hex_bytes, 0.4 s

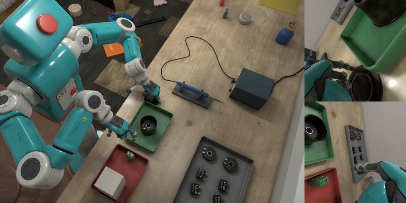R -76 676 257, -3 95 -30, 99 0 -12, 63, tips 10 -8 81, 16 69 82, 4 70 83, -6 26 43, -14 26 39. L 21 818 472, 0 100 0, -88 0 48, 47, tips 10 8 80, 10 -70 80, 4 -29 49, -6 -26 44, -14 -26 40. Camera 1704, 2 87 49, 100 -3 0

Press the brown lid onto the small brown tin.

8048027FF8008008000008008008008008008008008008008008008008008008007FC8008018008008005FB8057C17DE7FC83C7D8800800800800800800800800800
